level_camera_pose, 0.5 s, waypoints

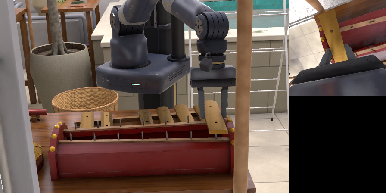R 155 455 1121, -1 99 -16, -100 0 1, 44. Base. Camera 585, -2 34 94, 100 5 0
R539614530499599484400500501044 B500500500

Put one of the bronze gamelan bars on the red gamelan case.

R539615530499599484400500502024
